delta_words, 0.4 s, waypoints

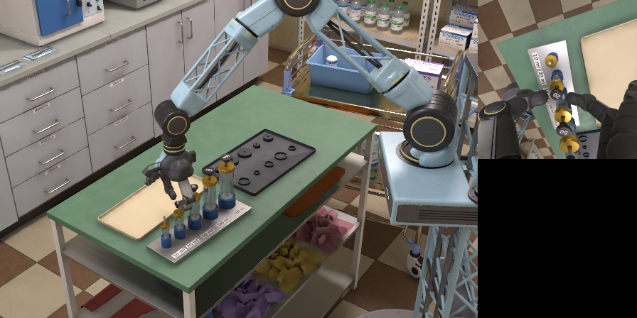R -183 1156 1598, 0 100 0, -56 0 83, 31, tips 0 -28 158, 30 125 157, 0 26 160, -30 125 157. Camera 1300, 0 53 85, 100 0 0

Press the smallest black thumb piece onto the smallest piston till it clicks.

R right 1 up 34 away 20 cw 8 close 6t500502499i500500500m500497500r500499500
